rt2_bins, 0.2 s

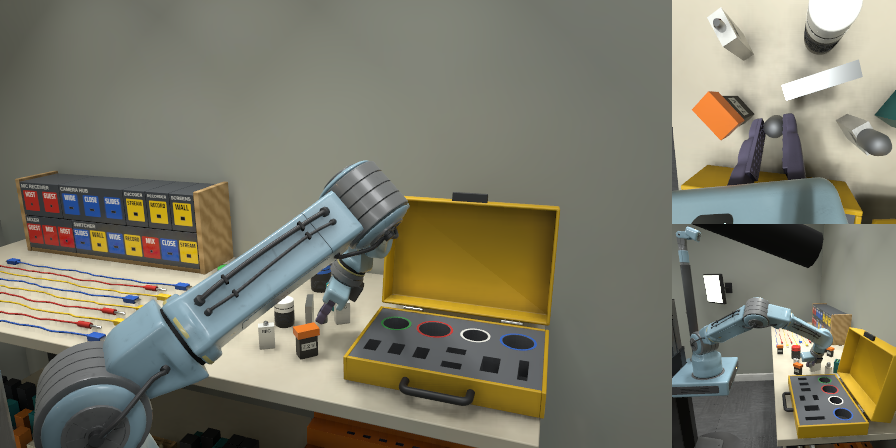R 611 -44 63, -12 49 -87, 97 25 0, 21. Base. Camera -336 -465 544, 89 37 -27, 38 -93 -2

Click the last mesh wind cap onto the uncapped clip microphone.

0 115 147 150 128 128 127 255 128 128 128
